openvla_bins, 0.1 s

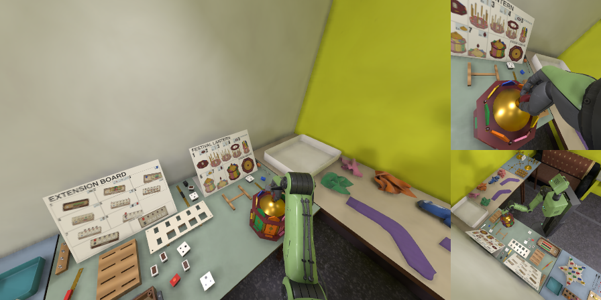R 214 197 644, 0 82 58, 13 -57 81, 12, tips 15 33 124, 24 60 125, 5 60 125, -10 43 56. Base. Camera 1518, 0 -82 -58

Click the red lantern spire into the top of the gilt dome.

128 128 128 128 128 128 1 127 122 132 129 132 130 129 130 130 128 128 128 128 128 128
